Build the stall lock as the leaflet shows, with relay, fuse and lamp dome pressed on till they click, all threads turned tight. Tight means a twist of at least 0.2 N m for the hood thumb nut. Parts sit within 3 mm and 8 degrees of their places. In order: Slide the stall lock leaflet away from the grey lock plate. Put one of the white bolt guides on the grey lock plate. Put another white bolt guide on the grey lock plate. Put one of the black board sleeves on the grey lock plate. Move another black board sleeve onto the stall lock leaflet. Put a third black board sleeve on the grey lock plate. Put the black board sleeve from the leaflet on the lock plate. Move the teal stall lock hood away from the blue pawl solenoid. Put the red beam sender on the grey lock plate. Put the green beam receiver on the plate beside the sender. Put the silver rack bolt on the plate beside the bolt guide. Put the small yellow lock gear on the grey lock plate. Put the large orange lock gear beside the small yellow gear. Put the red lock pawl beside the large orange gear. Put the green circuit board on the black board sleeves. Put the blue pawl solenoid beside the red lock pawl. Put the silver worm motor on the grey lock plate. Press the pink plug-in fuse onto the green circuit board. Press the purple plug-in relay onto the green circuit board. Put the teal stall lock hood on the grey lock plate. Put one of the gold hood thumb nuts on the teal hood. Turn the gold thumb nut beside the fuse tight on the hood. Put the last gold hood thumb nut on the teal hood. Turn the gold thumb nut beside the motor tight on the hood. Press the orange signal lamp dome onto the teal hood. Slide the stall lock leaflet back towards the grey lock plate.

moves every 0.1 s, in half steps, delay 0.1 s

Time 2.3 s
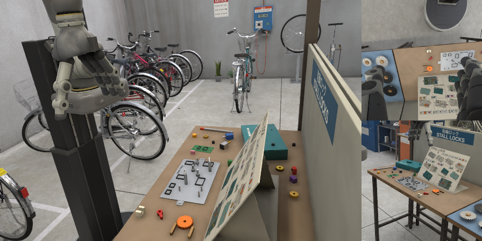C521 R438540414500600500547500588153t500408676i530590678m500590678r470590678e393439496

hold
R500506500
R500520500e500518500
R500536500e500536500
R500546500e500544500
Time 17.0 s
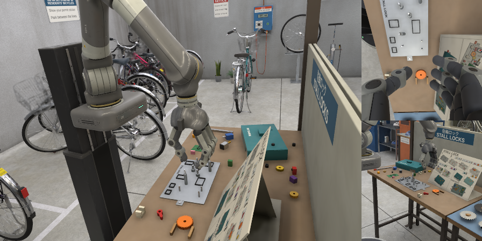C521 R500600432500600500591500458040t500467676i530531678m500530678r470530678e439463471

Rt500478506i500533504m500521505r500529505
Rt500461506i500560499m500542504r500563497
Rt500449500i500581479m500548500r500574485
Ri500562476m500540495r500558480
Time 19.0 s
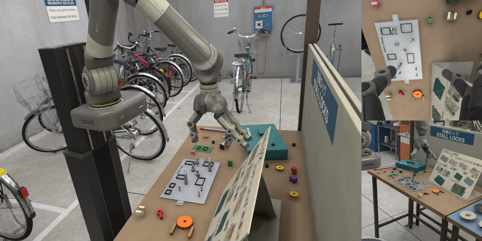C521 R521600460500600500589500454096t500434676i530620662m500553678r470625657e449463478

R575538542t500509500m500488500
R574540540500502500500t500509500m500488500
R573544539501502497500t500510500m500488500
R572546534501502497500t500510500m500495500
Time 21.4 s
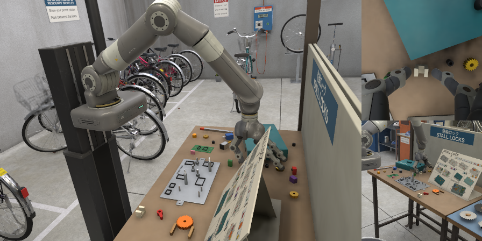C521 R556636478500600500587500451042t500466676i530625657m500531678r470625657e488495476

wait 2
Rt500505500m500495500
hold
Rt500505500
Rt500505500m500495500
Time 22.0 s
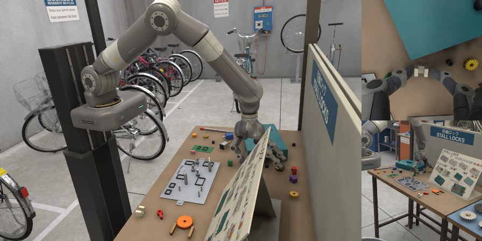C521 R556636478500600500587500451035t500469676i530625657m500527678r470625657e488495476

Rt500505500m500495500
Rt500505500m500495500
Rt500501500m500499500
Rt500502499i500499501m500496499r500499501
Rt500505498i500493506m500491497r500495504
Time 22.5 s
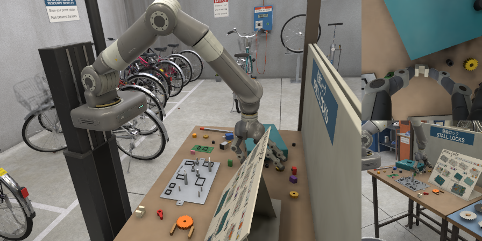C521 R556636478500600500587500451028t500473676i530625657m500524678r470625657e488495476

Rt500506498r500492506
Rt500506498i500492506m500491497r500493506
Ri500492506r500492506
R500492500i500492506r500492506
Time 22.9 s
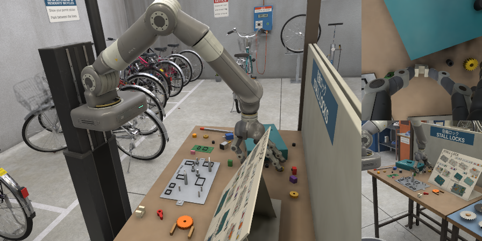C521 R556636478500600500587500451026t500474676i530618663m500523678r470618662e488495476

R500468500i500492505r500492506
R496442498i500492505r500492505
R486426490498498501500i500492505r500492505
R470428476i500492505r500493504
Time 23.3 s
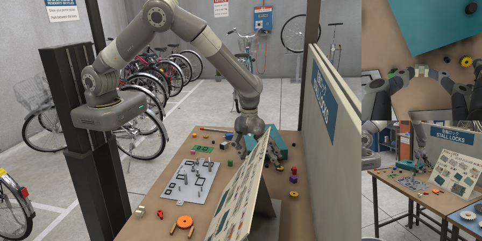C521 R556632478500600500587500451026t500474676i530609669m500523678r470611668e485491477

R443452456499496506500i500492505r500493504
R415480443498494508500
R397496452497492509500e450464482
R389498472495492508500m500491497r500497501
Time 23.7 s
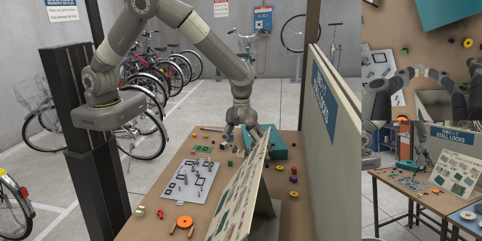C521 R544619470498600498589501454026t500474676i530599675m500523678r470601674e475481475

R384500490495492508500
R381500501497492509500r500497501
R383500507497492509500r500496501
R384500509494494509500
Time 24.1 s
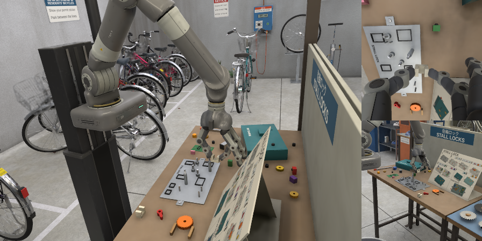C521 R519619466493600495591505459026t500474676i530598675m500523678r470598675e464472476

R382504510494494509500
R395512511497494509500
R425536506497494507500
R459556503
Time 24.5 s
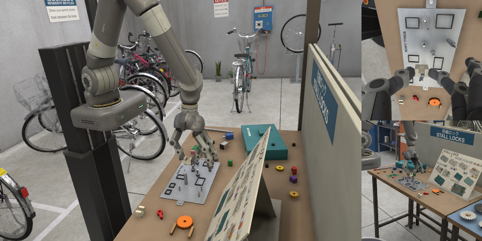C521 R494620468488599491593508464026t500474676i530598675m500523678r470594676e456465482

R485558503
R497544502e537530483
R500522500e520518490
R499506498
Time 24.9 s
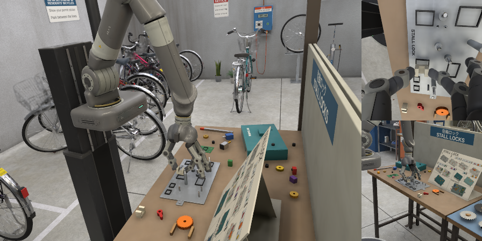C521 R488630468486599490593509465026t500474676i530598676m500523678r470594676e464470479

hold
hold
R498502501498502497500
R497502502496502493500
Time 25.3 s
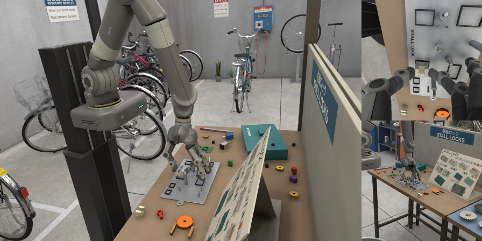C521 R488632468486599490593509465026t500474676i530598676m500523678r470594676e464471479

R498502504
R501502502
R500504500
R500506500
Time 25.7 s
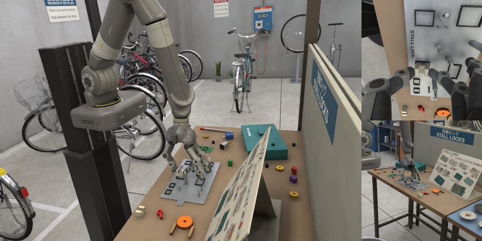C521 R488633468489599488593506464026t500474676i530598676m500523678r470594676e465470482

R501504502
R506502501
R504502499501500497500
R500502500504500495500
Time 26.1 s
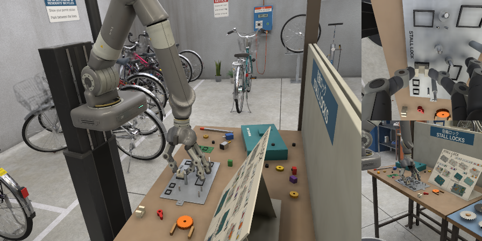C521 R488634469489599488593506464026t500474676i530598676m500523678r470594676e466471482

R499502498506500491500
R497504495508500487500
R495504496510500486500
R495504496510500486500
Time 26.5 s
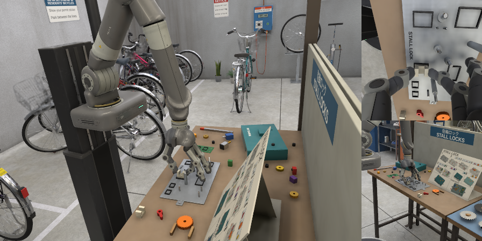C521 R488634468495600492593502464026t500474676i530598676m500523678r470594676e464471479

R495504496507500488500
R496502498505500492500
hold
R500500500502500499500
